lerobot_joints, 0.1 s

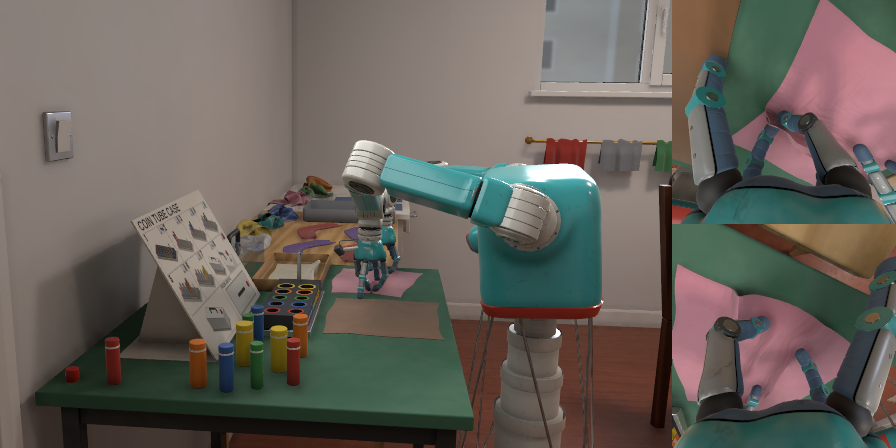R joints 78 58 -71 116 86 -86 -92, 420 -199 14, 0 0 -100, -97 24 0, 44, tips 0 -29 123, 96 0 108, 0 29 123, -96 0 108. L joints 110 23 -100 92 -73 63 80, 413 -15 12, -1 -1 -100, 100 -8 -1, 0, tips 0 -1 121, 76 0 121, 0 -14 121, -76 0 122. Torso joints 312. Base. Camera 84 1556 481, 25 -95 -19, -97 -26 1
{"right_j1.pos": 78.2, "right_j2.pos": 58.2, "right_j3.pos": -71.4, "right_j4.pos": 115.7, "right_j5.pos": 86.4, "right_j6.pos": -85.6, "right_j7.pos": -92.5, "right_grip.pos": 35, "right_thumb_x.pos": 0.0, "right_thumb_y.pos": -29.0, "right_thumb_z.pos": 122.9, "right_index_x.pos": 96.2, "right_index_y.pos": 0.0, "right_index_z.pos": 108.4, "right_middle_x.pos": 0.0, "right_middle_y.pos": 28.5, "right_middle_z.pos": 122.7, "right_ring_x.pos": -96.1, "right_ring_y.pos": 0.0, "right_ring_z.pos": 108.3, "left_j1.pos": 110.4, "left_j2.pos": 22.8, "left_j3.pos": -100.3, "left_j4.pos": 92.3, "left_j5.pos": -73.0, "left_j6.pos": 63.5, "left_j7.pos": 80.4, "left_grip.pos": 0, "left_thumb_x.pos": 0.0, "left_thumb_y.pos": -1.2, "left_thumb_z.pos": 121.4, "left_index_x.pos": 75.9, "left_index_y.pos": 0.0, "left_index_z.pos": 121.4, "left_middle_x.pos": 0.0, "left_middle_y.pos": -14.2, "left_middle_z.pos": 121.3, "left_ring_x.pos": -75.9, "left_ring_y.pos": 0.0, "left_ring_z.pos": 122.0, "t1.pos": 311.8, "forward.pos": 0.0, "left.pos": 0.0, "turn_left.pos": 0.0}

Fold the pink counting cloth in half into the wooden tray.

{"right_j1.pos": 78.0, "right_j2.pos": 58.2, "right_j3.pos": -71.5, "right_j4.pos": 115.8, "right_j5.pos": 86.2, "right_j6.pos": -85.4, "right_j7.pos": -92.5, "right_grip.pos": 35, "right_thumb_x.pos": 0.0, "right_thumb_y.pos": -29.3, "right_thumb_z.pos": 122.9, "right_index_x.pos": 96.8, "right_index_y.pos": 0.0, "right_index_z.pos": 108.9, "right_middle_x.pos": 0.0, "right_middle_y.pos": 28.9, "right_middle_z.pos": 122.7, "right_ring_x.pos": -96.2, "right_ring_y.pos": 0.0, "right_ring_z.pos": 108.2, "left_j1.pos": 110.3, "left_j2.pos": 22.8, "left_j3.pos": -100.3, "left_j4.pos": 92.3, "left_j5.pos": -73.0, "left_j6.pos": 63.4, "left_j7.pos": 80.4, "left_grip.pos": 0, "left_thumb_x.pos": 0.0, "left_thumb_y.pos": -19.8, "left_thumb_z.pos": 106.7, "left_index_x.pos": 76.0, "left_index_y.pos": 0.0, "left_index_z.pos": 121.4, "left_middle_x.pos": 0.0, "left_middle_y.pos": 12.6, "left_middle_z.pos": 102.5, "left_ring_x.pos": -76.2, "left_ring_y.pos": 0.0, "left_ring_z.pos": 121.4, "t1.pos": 311.7, "forward.pos": 0.0, "left.pos": 0.0, "turn_left.pos": 0.0}
